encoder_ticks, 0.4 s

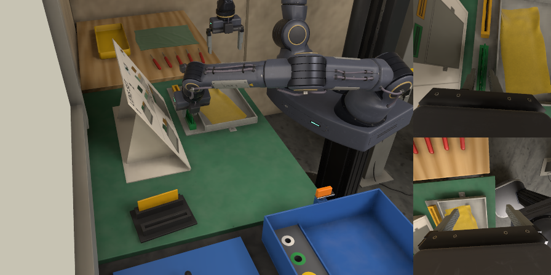R joints 22 -15 -10 128 -23 57 -92, 226 -381 142, 0 0 -100, -94 34 0, 110. L joints -15 78 41 54 -33 62 -63, 512 -212 48, -17 -47 -87, -94 34 1, 28. Torso joints 515. Base. Camera 1109 719 783, -46 -65 -61, -81 59 -1
2304,1880,1930,3507,1782,2698,1006,110,1882,2939,2516,2664,1677,2752,1335,28,515,0,0,2048

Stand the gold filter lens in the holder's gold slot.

2304,1880,1930,3507,1782,2698,1006,110,1885,2900,2517,2683,1685,2758,1359,28,515,0,0,2048
